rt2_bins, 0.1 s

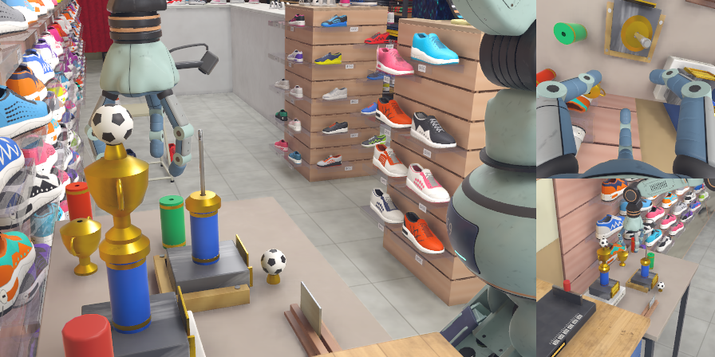R 528 206 192, -1 -2 -100, 3 100 -2, 72, tips 0 -44 146, 39 22 146, -38 22 146. Base. Camera 362 886 409, 2 -94 -34, -100 -2 0

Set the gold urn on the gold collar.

0 141 125 122 129 128 141 125 128 128 128 128 128 128 128 128 128 128 128 128
